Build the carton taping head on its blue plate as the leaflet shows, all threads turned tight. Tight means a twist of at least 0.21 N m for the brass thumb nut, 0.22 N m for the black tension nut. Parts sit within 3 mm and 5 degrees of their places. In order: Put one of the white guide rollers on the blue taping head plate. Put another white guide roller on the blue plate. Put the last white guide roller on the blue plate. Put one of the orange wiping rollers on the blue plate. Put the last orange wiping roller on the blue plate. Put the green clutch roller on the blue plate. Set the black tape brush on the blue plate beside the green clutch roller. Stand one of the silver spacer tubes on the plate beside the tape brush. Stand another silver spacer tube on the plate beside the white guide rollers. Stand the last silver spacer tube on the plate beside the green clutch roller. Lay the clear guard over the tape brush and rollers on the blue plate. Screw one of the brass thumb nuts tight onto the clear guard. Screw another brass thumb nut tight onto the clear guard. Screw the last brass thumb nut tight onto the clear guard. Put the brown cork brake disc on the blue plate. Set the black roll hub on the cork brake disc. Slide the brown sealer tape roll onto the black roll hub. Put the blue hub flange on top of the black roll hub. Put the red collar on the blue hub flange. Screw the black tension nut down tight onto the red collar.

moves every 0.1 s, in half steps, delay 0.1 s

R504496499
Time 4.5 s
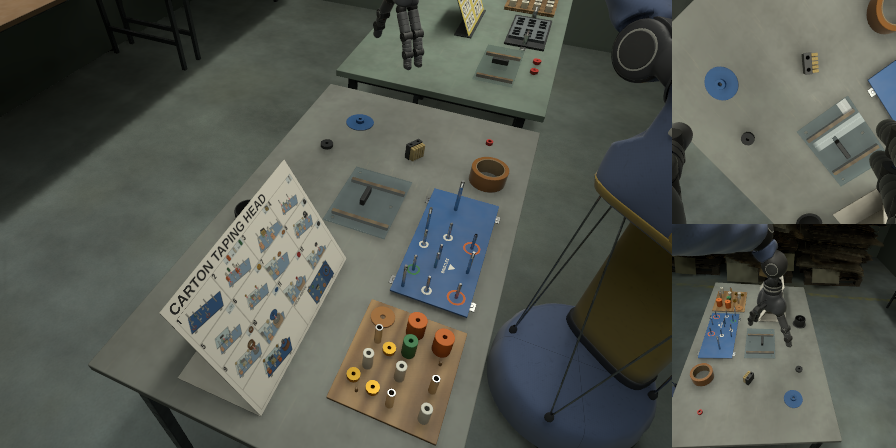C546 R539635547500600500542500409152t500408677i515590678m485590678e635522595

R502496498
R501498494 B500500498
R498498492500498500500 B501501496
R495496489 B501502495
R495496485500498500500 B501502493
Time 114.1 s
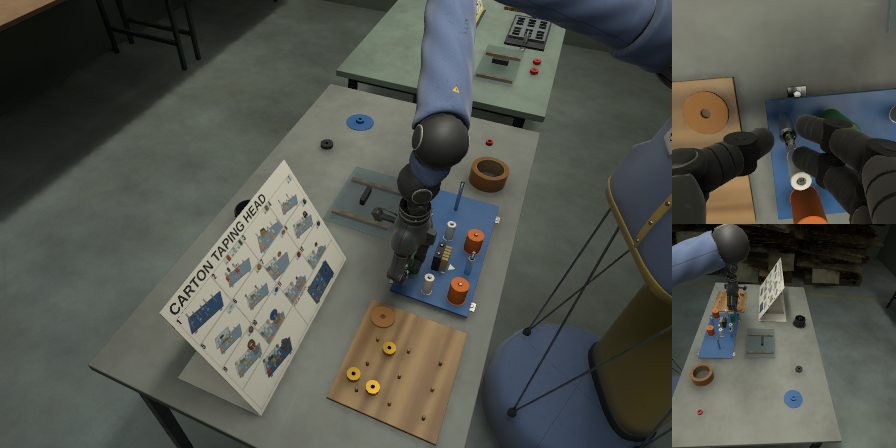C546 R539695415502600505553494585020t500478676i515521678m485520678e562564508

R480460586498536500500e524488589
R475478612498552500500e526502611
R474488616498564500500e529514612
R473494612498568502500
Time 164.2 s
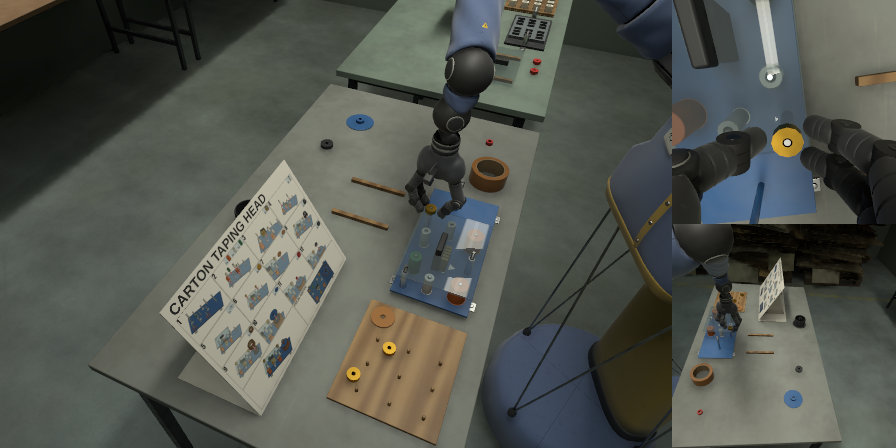C546 R560696461500600501419500558030t500473677i515526678m485526678e583546545

R502496498500502500500
R502496498500504500500t500506500i500494500m500494500
R502498498500508502500t500501500i500499500m500494500
R501498496500516502500t500502499i500498499m500498499e498502502
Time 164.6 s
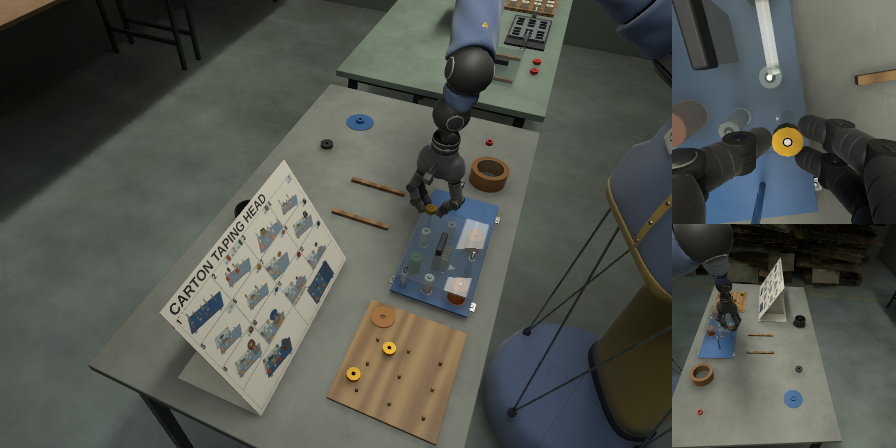C546 R560696461500600500420500560019t500479677i515521679m485520679e583547546

R501498496500532500500t500510496i500492497m500493497
R501498496500550500500t500518493i500487495m500488495
R501498496500570500500m500487495e496516511
R502498498500586500500t500517492i500487495m500485494
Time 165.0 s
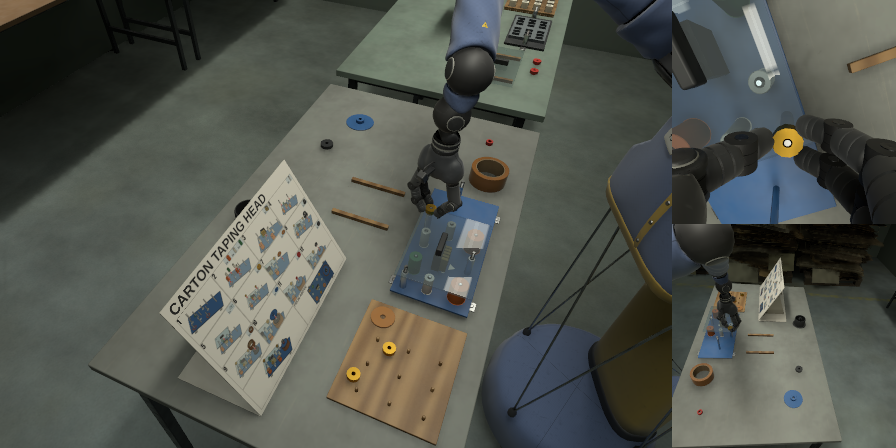C546 R560696461500600500442500581016t500481676i515519678m485520678e583548547

R500496498500592500500t500519491i500485494m500483493e497518513
R500496498500594500500t500521491i500484494m500482493
R500496498500594500500e499516513
R500496498500594500500
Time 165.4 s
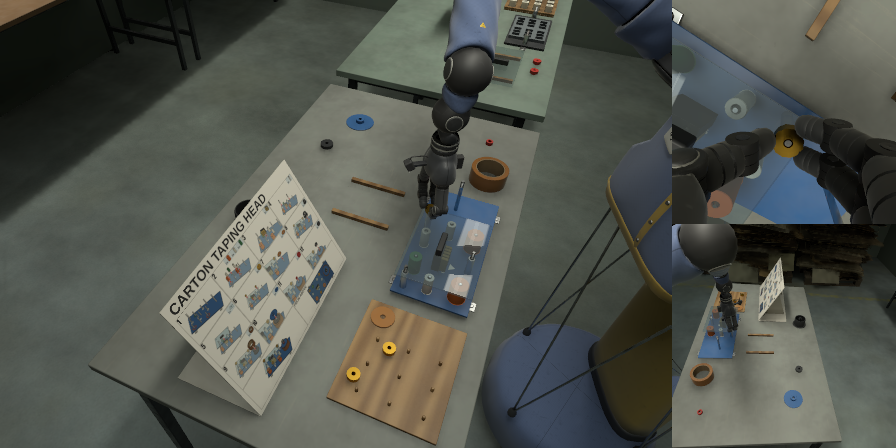C546 R559696461500600500508500600015t500481676i515518678m485520678e582551549

R502496498502592500500
R502496498502594500500e495522513
R502496500500594500500e499516515
R502496500500594500500
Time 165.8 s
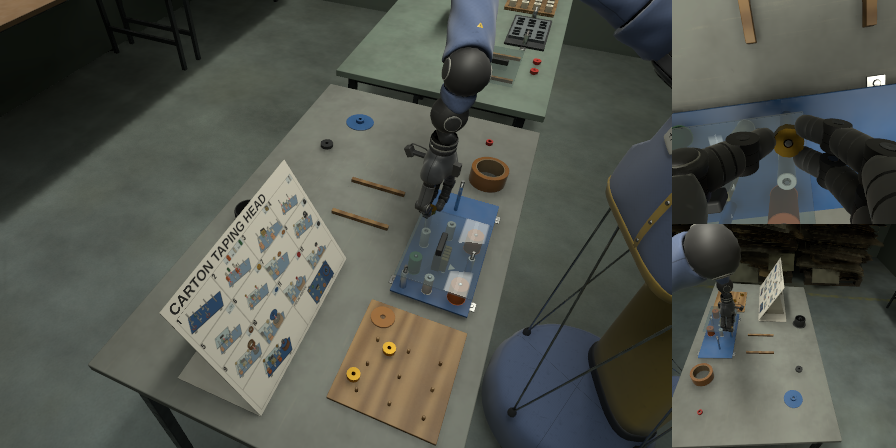C546 R558696461500600500571500570015t500482676i515518678m485520678e581555551

R502496500500594500500e499520515
R502496500500594500500
R502496498500594500500e501516512
R503496497502594500500
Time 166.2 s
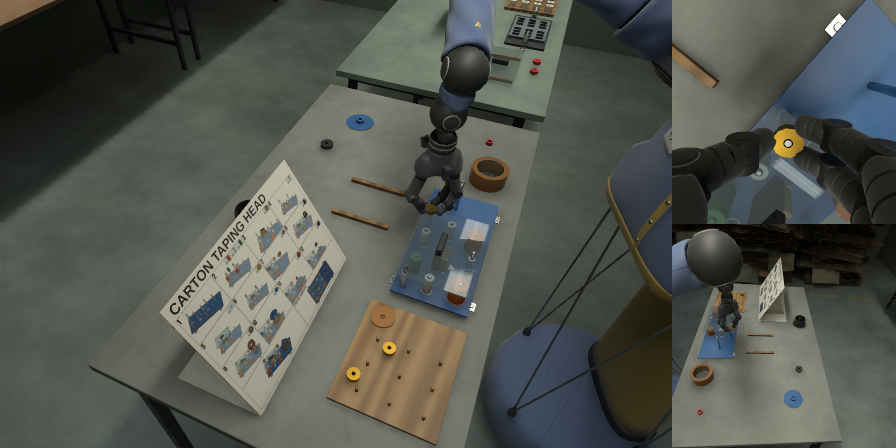C546 R558697462500600500600500506015t500481676i515518678m485520678e581558554

R503496497502594500500
R503496497500594500500e499520515
R503496497500594500500
R503496497500586500500e501516512
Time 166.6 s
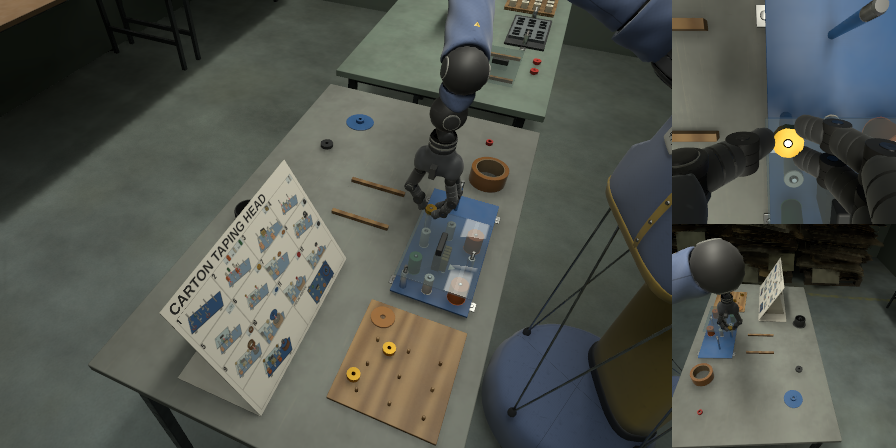C546 R559696462500600500580500439015t500481676i515518678m485519678e581562556

R503496497500570500500
R503496497500560500500
R501496496500556500500e499512506
R501496496500554500500
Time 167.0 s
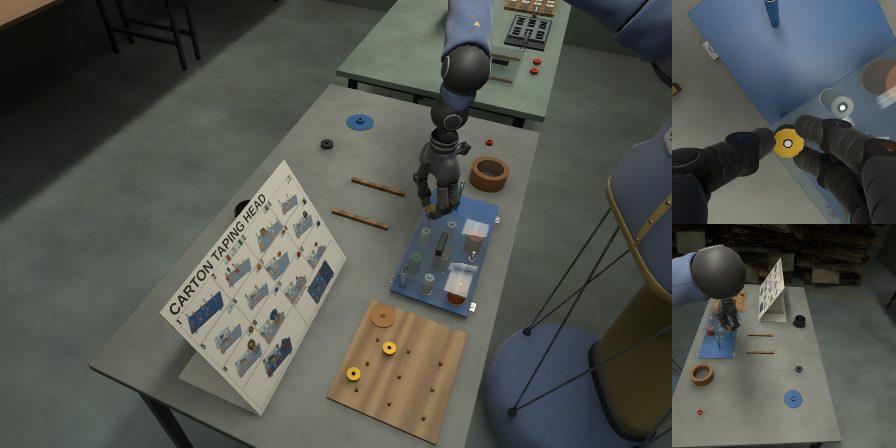C546 R559697463500600500538500408015t500481676i515518678m485519678e581564557

R503496495500554500500
R503496495500556500500e501508506
R502496498500556500500
R501496496502556500500
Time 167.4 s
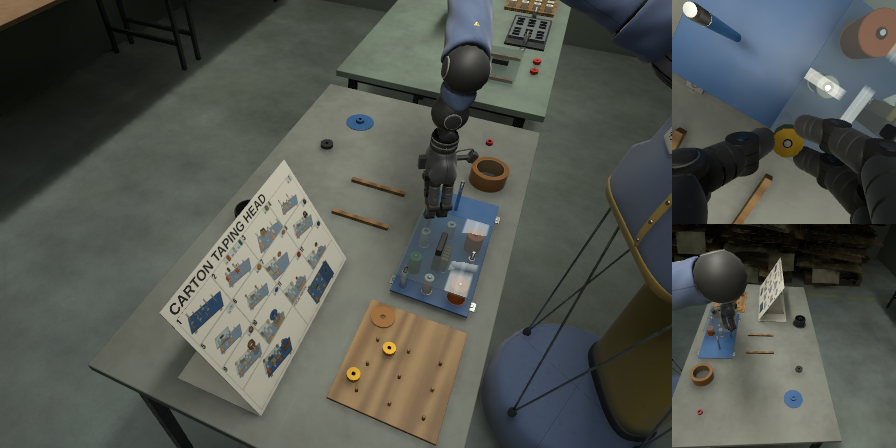C546 R559697463500600500498500400015t500481676i515518678m485519678e581566558

R503496495502556500500
R503496495500546502500e501506506
R502496498500524502500t500521490i500487495
hold
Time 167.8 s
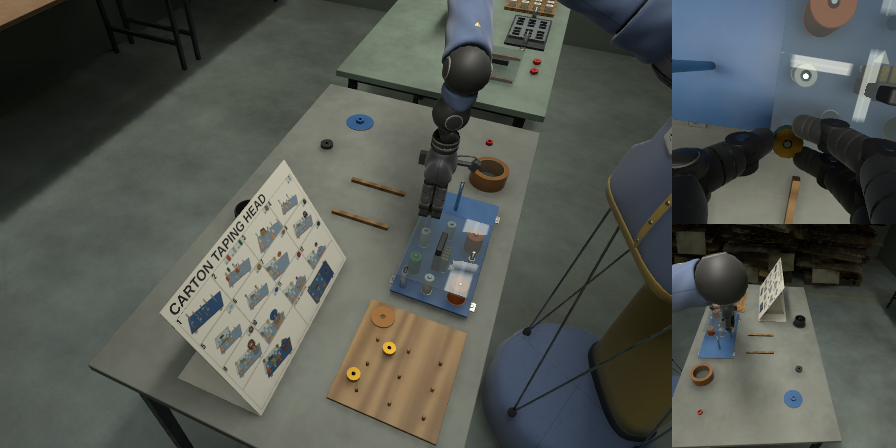C546 R560696462500600500463500407014t500481677i515516677m485520678e580567558

R498496498i500489496m500481492
hold
R498496498500510500500
R499496496500532500500
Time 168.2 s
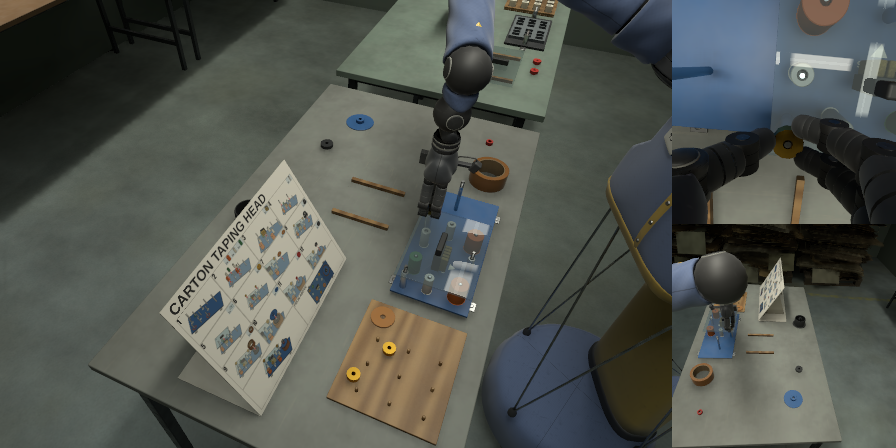C546 R560696462500600501460501408014t500481676i515516677m485520678e580567558

R499496496500550500500
R498496498500556500500e502510508
R498496498500546502500
R498496498500526502500
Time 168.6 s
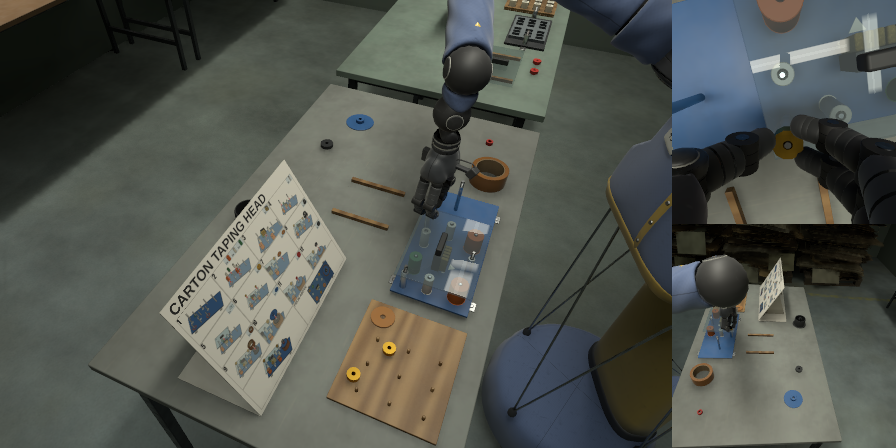C546 R560697462500600500431500428014t500481676i515514677m485521678e580569559

Ri500492496m500479492
hold
hold
R498496500500524500500
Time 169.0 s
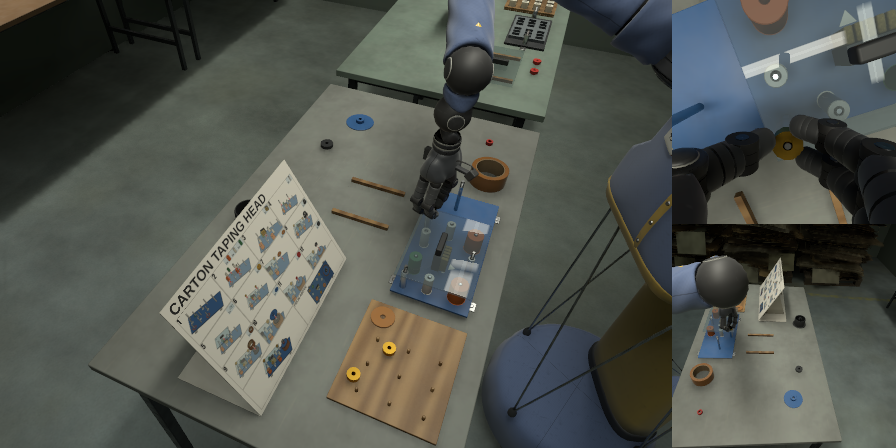C546 R560697462500600500428500430014t500481676i515514677m485521678e580569559

R498496498500548500500e501506506
R498496500500556500500
R496496501502552502500i500496499m500476491
R497496503502534502500
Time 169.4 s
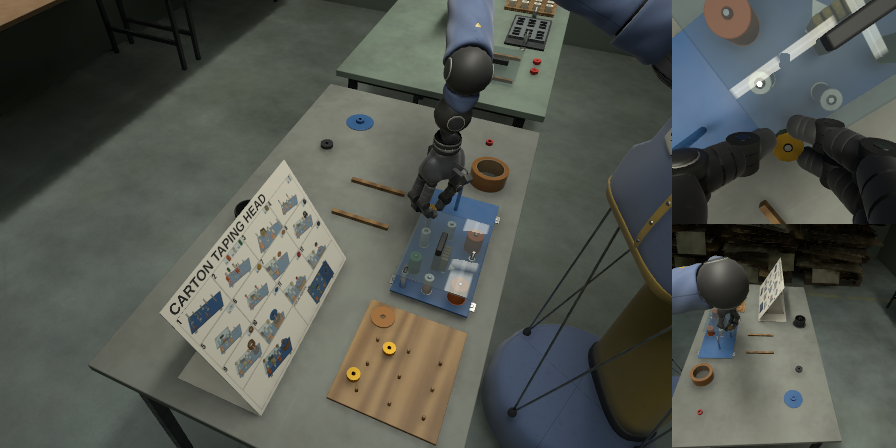C546 R561697461500600500408500460012t500482676i515511676m485522678e579570559

R497496503500514500500
hold
hold
Rt500510496i500497499m500488496
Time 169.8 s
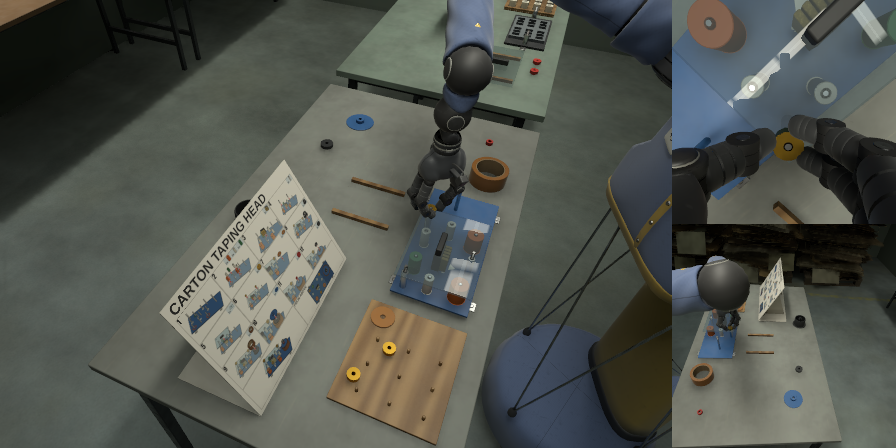C546 R561696461500600500406500465013t500481676i515513677m485522678e579571559

R498494502t500501500i500499500m500499500
R498482502t500499500i500501500m500501500
R498470498t500498500i500503500m500503500
R488460472500490502500t500497499i500503499m500504499e497472476
R479458439500474500500t500494500i500510500m500506500e480468447
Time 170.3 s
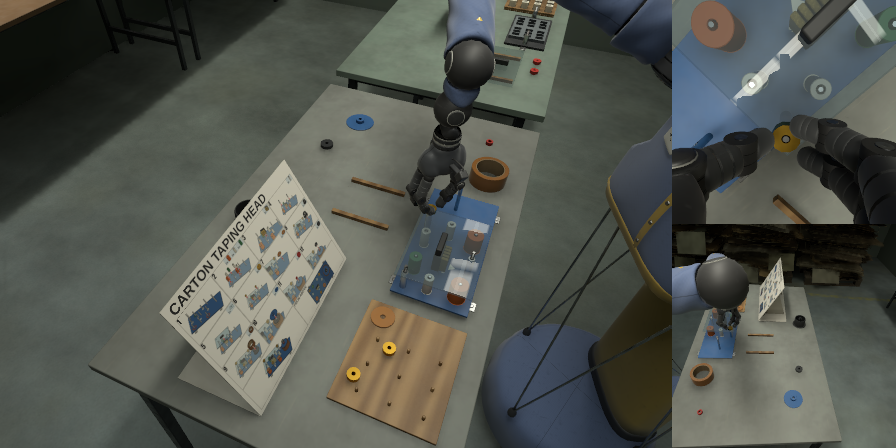C546 R559691459500600500407500463018t500479676i515515677m485524678e580567558

R471468416502448500500t500494500i500510501m500502500e467474425
R468484409500426500500e463484416
R468492409500416500500i500504501e465486415
R469494413498412502500i500502501e471484416
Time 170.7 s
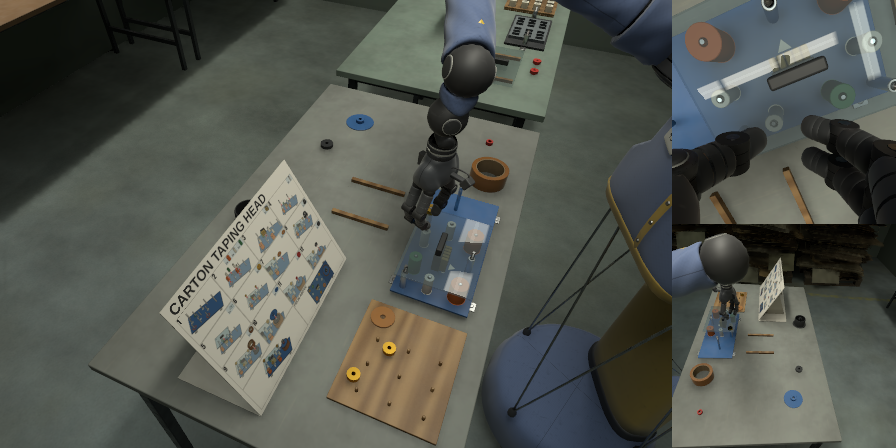C546 R552687441501600501436501423030t500473676i515525678m485527678e572562539

R469494413498412502500e475484415
R469494413498412502500i500501500e477486415
R468496411498412500500e479488413
R469500413498412500500e483488412
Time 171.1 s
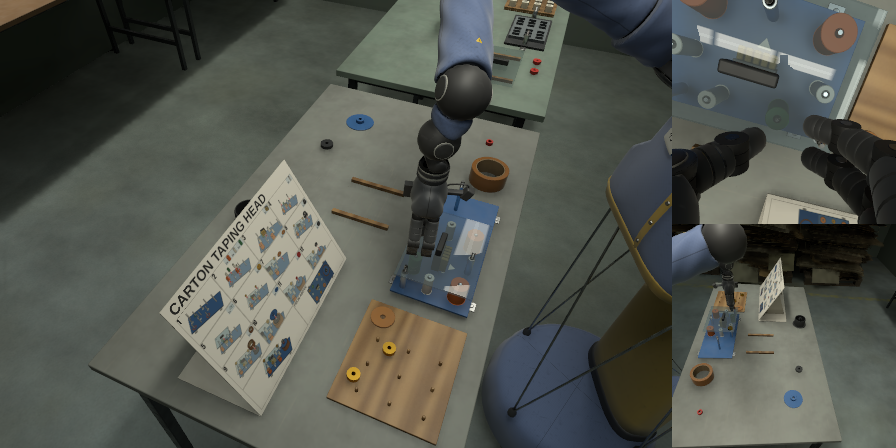C546 R545686422500600500498500400031t500473676i515526678m485527678e567557518

R469500413498412502500e487490411
R471500412498414502500e490490408
R469504413498414502500e494490405
R469508413498412502500e497490402
